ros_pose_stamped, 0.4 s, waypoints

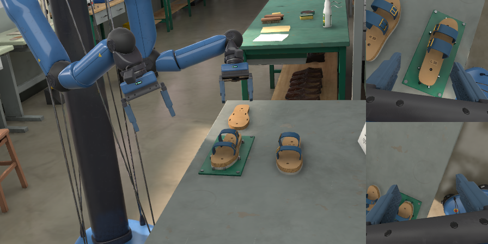R 593 21 274, 30 17 -94, -22 -94 -24, 94. L 358 422 176, 54 -30 -79, -48 -87 0, 85. Base. Camera 1748 -392 741, -85 37 -37, 43 90 -10
right_pose: {position: {x: 0.5934, y: 0.0209, z: 0.2740}, orientation: {x: -0.976, y: 0.130, z: -0.139, w: 0.104}}
right_gripper: {position: 0.0940}
left_pose: {position: {x: 0.3580, y: 0.4216, z: 0.1761}, orientation: {x: 0.915, y: -0.236, z: 0.317, w: 0.083}}
left_gripper: {position: 0.0851}
base: {forward: 0.0000, left: 0.0000, turn_left: 0.000}

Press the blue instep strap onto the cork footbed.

right_pose: {position: {x: 0.5934, y: 0.0210, z: 0.2739}, orientation: {x: -0.976, y: 0.130, z: -0.139, w: 0.104}}
left_pose: {position: {x: 0.3262, y: 0.4687, z: 0.1854}, orientation: {x: 0.931, y: -0.161, z: 0.322, w: 0.055}}
